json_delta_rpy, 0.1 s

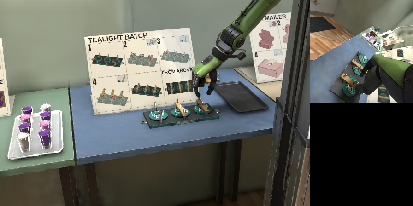R 140 -337 87, 1 -8 -100, 96 28 -1, 14, tips 15 27 125, 15 67 125, 7 44 74, -10 40 66. Base. Camera 276 898 648, 3 -90 -44, -100 -2 -3

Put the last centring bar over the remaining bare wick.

{"base": {"forward": 0.0, "left": 0.0, "turn_left": 0.2}}
